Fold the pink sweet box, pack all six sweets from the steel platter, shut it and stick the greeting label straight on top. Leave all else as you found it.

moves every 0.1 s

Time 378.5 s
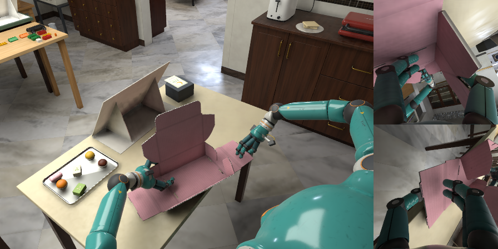C540 R562714463441571462440430462028t500476645i512522647m488522647e646643441 L478711434558549565450457576067t500543646i512459646m488459646e449671322

R495469500
R492467500
R488467498t500501501
R485468496
R483471494
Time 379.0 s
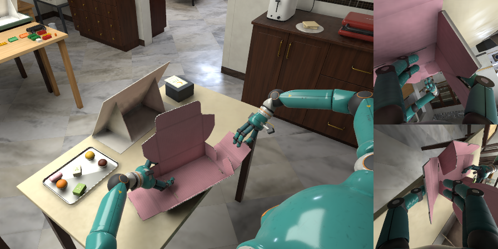C540 R556696462440571462440429462029t500475646i512522647m488522647e647635441 L478711434558549565450457576067t500543646i512459646m488459646e449671322

R481475492t500503500
R479478490t500503499e492488502
R477481489e489488503
R476484488
R476487486t500502499
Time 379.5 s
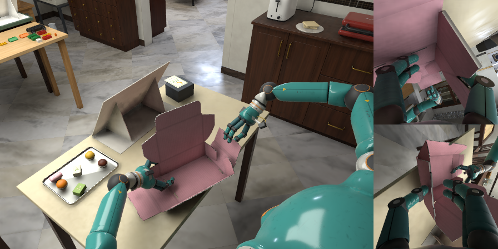C540 R545685455440571462440429462028t500477646i512522647m488522647e642629442 L478711434558549565450457576067t500543645i512459646m488459646e449671322

R475490485t500502499
R474493484
R473497483
R474501484t500501499
R478508487501500498500
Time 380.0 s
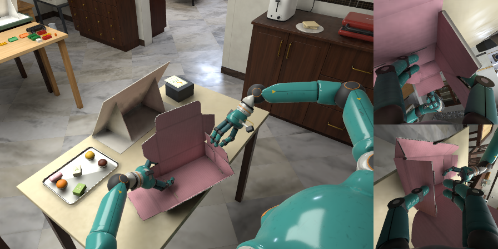C540 R532683447441571462440429462027t500478645i512522647m488522647e634627444 L478711434558549565450457576067t500543646i512459646m488459646e449671322

R484514490503500496500i500499500m500498500
R489517493505500493500t500504500i500496499m500496499
R493518496507500489500t500506499i500494498m500494498
R499515500508500487500t500505499i500494498m500494498
R503512503509500485500t500503500i500495499m500495499
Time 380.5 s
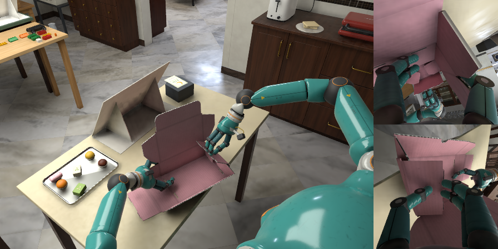C540 R527691444453583470430444456016t500485643i512519646m488517645e624624445 L478711434558549565450457576067t500543646i512459646m488459646e449671322

R504507504510500484500t500501500
R503503503510500486500
R504502504506500492500t500498501i500497500m500500501
R506504506t500493502i500503501m500506501
R509506507500500499500t500483502i500513501m500515501
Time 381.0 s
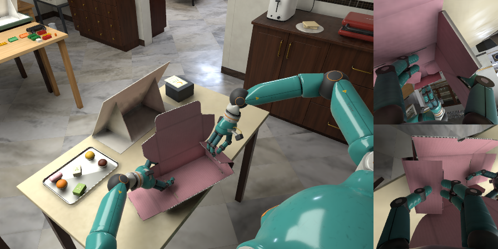C540 R531693446470593481421464450019t500482644i512520647m488517646e617617444 L478711434558549566450457576067t500543646i512459646m488459646e449671322

R509506507t500492501i500505500m500507500
R508507507498500502500t500488501i500511500m500512501
R506509505496500506500t500496500i500505499m500505500
R501512502493500511500t500488500i500513499m500513500
R497508499492500512500t500505500i500501500m500495500
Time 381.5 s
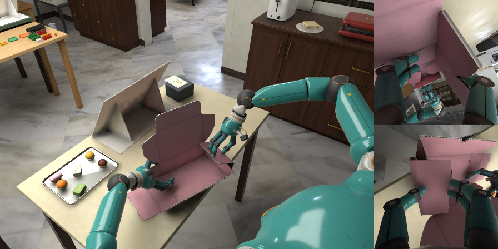C540 R534695448462589476425455452043t500472644i512534646m488531647e624622445 L478711434558549566450457576067t500543645i512459646m488459646e449671322

R496488499t500512498i500488498m500488498
R495469499500497501500t500517496i500479497m500480496
R493468498504492500500t500525489i500474493m500477492
R493483496506487500500t500522490i500479494m500480493
R491494496506484501500t500517493i500483495m500484495
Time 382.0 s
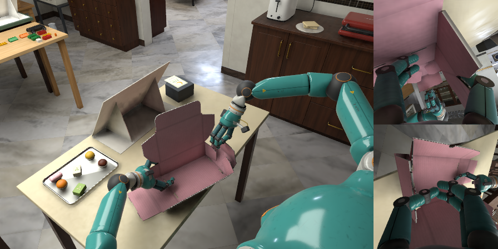C540 R531684446461588473435453441000t500499635i512508640m488506640e624619444 L478711434558549565450457576067t500543646i512459646m488459646e449671322

R491499497506483501500t500506500i500491499m500492499
R492502496507483501500t500500503i500498501m500497501
R491501496507483502500t500484509i500510505m500510505
R491501496507483501500t500484508i500509505m500510505
R492502496507483501500t500487506i500507504m500508504
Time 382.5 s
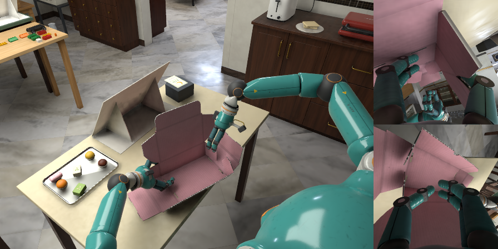C540 R526684444469591473459462417009t500487644i512514646m488513646e616620444 L478711434558549565450457576067t500543646i512459646m488459646e449671322

R492501496506483501500
R492501496506484501500t500499500e487496498
R491501496507484501500i500499500m500499500e487497498
R491501496507483501500e488499498
R492502495507483501500t500504499i500496499m500496499
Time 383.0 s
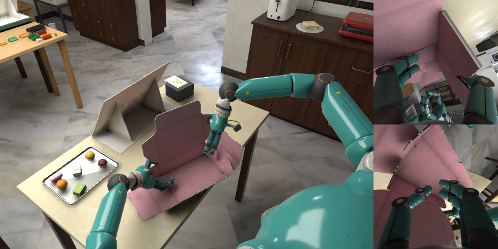C540 R522685441475594476489473404012t500485645i512514647m488514647e609619444 L478711434558549565450457576067t500543646i512459646m488459646e449671322

R492501495507483501500t500503501i500497500m500497500
R492502496507484501500t500504499i500496499m500495499
R492501496507484502500t500510496i500491497m500491497
R492501496506483501500t500502499i500498499m500498499
R492502495506483501500t500506498i500495498m500495498
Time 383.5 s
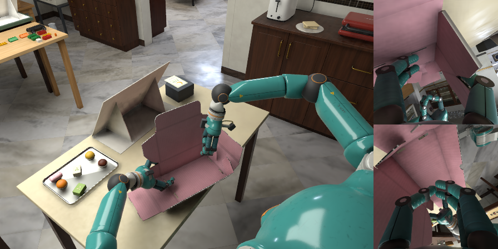C540 R518685439480596481521485403000t500492643i512507645m488507645e603619443 L478711434558549565450457576067t500543646i512459646m488459646e449671322

R491501496507484501500t500499503i500499502m500499502
R492501496507485501500i500499502
R496501498504491501500t500500503i500499502m500499502 Lt500500499
Rt500502499i500498499m500498499
Rt500515492i500488494m500488494
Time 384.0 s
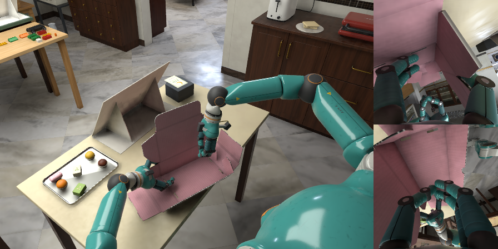C540 R516685437481597485538493408000t500494645i512505646m488505646e600619442 L478711434558549565450457576067t500543645i512459646m488459646e449671322

R499501501t500525484i500480489m500479489 Lt500501500
R498501500500499500500t500525484i500480489m500479489
R495501499502493500500t500523485 Lt500501501
R492504498505487501500t500524483i500481489m500480488 Lt500500501
R489519495505488501500t500524483i500480489m500480488
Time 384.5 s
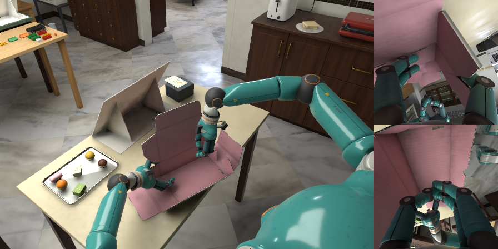C540 R514686436482598487547497412000t500499642i512501644m488500645e597619441 L478711434558549565450457576068t500544645i512459646m488459646e449671322

R489530493503492500500
R493522496
hold
R500501501500500501500
hold
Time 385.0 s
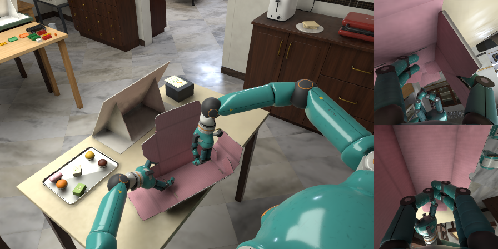C540 R511694434483598488553499415000t500501642i512499644m488499644e594623441 L478711434558549565450457576067t500543646i512459646m488459646e449671322

Lt500499500
R499505501
R499520501
R499534501
R499541500500499500500
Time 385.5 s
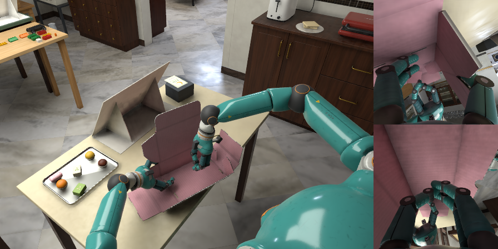C540 R511704435483598488553499415000t500501642i512499644m488499644e593628441 L478711434558549565450457576067t500543646i512459646m488459646e449671322

R498540500
R498535500
R499528500 L502516496498501501500
R499516501 L500513496492502498500
R500507501 L499509496486503496500t500501500m500499501
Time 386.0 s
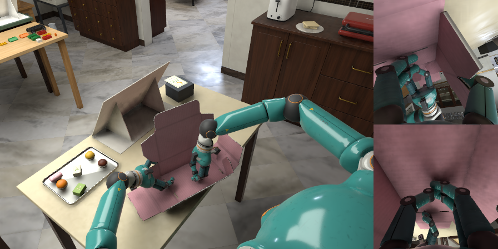C540 R511717434482598489554500416000t500502641i512497642m488499644e591637440 L478711434560551561450464579069t500543646i512455647m488459646e449670324

Ri500485492 L498505497483503495500i500467495m500499500
Ri500485492 L497502498483503494500m500499500
Rt500521485 L496498499484503493500t500496500i500501500m500503500
R501506502500500500500 L495493500485503494500t500492500i500516503m500505500
L492494494487504499500t500497500i500519503m500502500
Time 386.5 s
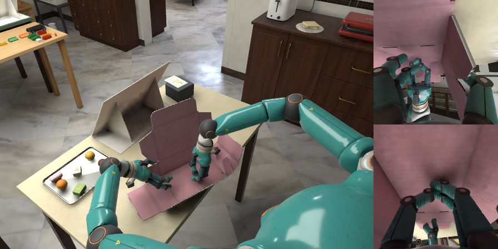C540 R511717434482598489554500416000t500502641i512497642m488499644e591636440 L476709432570559541453495588072t500540646i512441646m488461647e451664336

L489496488489506503500t500507500m500493500
L487497486490507504500t500518500i500499500m500482500
L488498486491507504500t500513499i500501500m500488500
L490500484494509507500t500515499i500492500m500485499
L490502481496511509500t500504499i500498500m500496499
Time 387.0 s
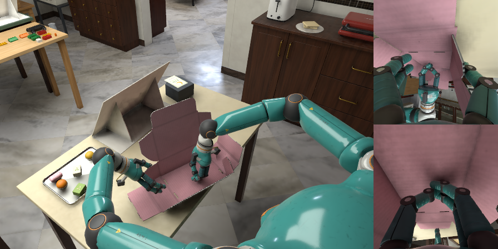C540 R511717434482598489554500416000t500502641i512497642m488499644e591636440 L470708423567571521466504594099t500560645i512443647m488444647e450657340

L491502479497513510500t500511500i500490500m500490500
L494503479497511509500t500502500i500499500m500499500
L505504480498503508500t500510499i500491500m500491500
L514506480500496506500t500501500i500498500m500498500
L519507479501494505500t500509499i500490500m500489500
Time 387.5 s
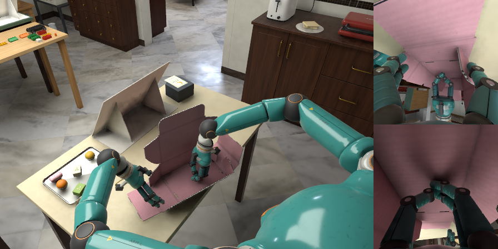C540 R511717434482598489554500416000t500502641i512497642m488499644e591636440 L472710412557581515472502596120t500572644i512435647m488436647e445653332

L518506482501494504500t500510497i500484496m500484496
L511504490501496502500t500517491i500477490m500477490
L504502497t500521484i500474485m500471483
Lt500523480i500476485m500466477
Lt500517483m500473479
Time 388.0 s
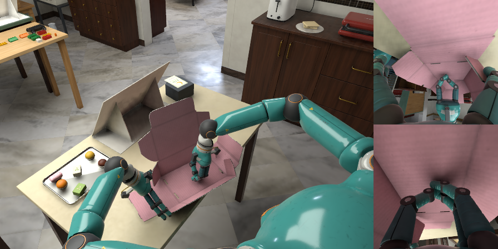C540 R511717434482598489554500416000t500502641i512497642m488499644e591636440 L476711408553583518467500595126t500598628i512402632m488398629e443652324

Lt500510489m500492493
Lt500509491m500503502
Lm500505505
Lt500510492
L499501502t500510491
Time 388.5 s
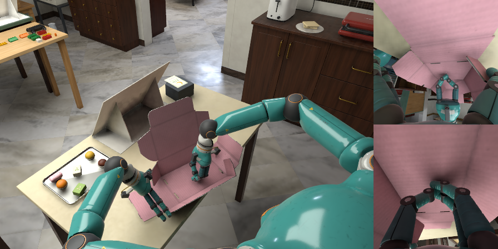C540 R511717434482598489554500416000t500502641i512497642m488499644e591636440 L476711408553583518468500595126t500600626i512398629m488399631e443652324

Lm500498497
hold
hold
L503502494501499501500
L507504490502497502500
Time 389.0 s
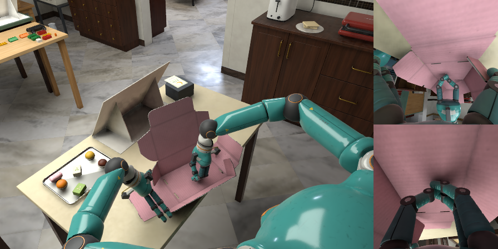C540 R511717434482598489554500416000t500502641i512497642m488499644e591636440 L476712407552583520466499594126t500602625i512398629m488401632e442652323

L508503495501493502500
L508502503500489502500t500509492e497493494
Re499500500 L509501508500486502500
L507500509499487502500t500504496i500505503m500502499
L498496511499492500500t500499500i500513508m500505502
